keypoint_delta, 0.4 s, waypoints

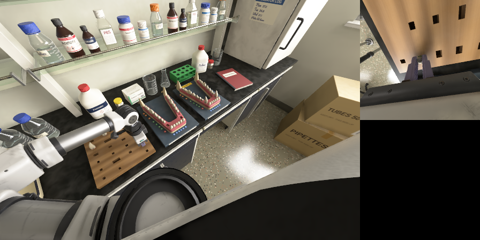R -198 570 289, 0 100 0, -61 1 80, 12. Base. Camera 610, 0 79 61, 100 0 0

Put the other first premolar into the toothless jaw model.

R515441515494500501505500498 B500500500
